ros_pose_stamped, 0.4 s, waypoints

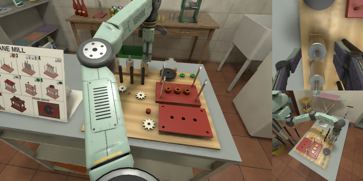R 842 -177 142, 0 -1 -100, -96 29 0, 60. Base. Head -10 45. Camera 237 -13 494, 70 -12 -70, -17 -99 0
pose: {position: {x: 0.8419, y: -0.1774, z: 0.1424}, orientation: {x: 0.594, y: -0.804, z: 0.002, w: 0.004}}
gripper: {position: 0.0603}
base: {forward: 0.0000, left: 0.0000, turn_left: 0.000}
head: {pan: -0.168, tilt: 0.781}

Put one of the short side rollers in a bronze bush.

pose: {position: {x: 0.8478, y: -0.1662, z: 0.1384}, orientation: {x: 0.595, y: -0.804, z: 0.001, w: 0.000}}
base: {forward: -0.0001, left: 0.0002, turn_left: 0.000}
